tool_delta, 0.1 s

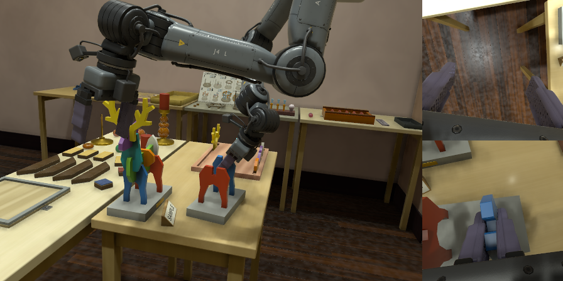R 60 350 1029, -48 80 36, 36 -19 91, 15. L -201 168 651, -22 98 4, 54 8 84, 94. Base. Camera 452, 2 25 97, 100 -6 0

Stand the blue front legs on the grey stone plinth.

R501499502500500500485 B500500500
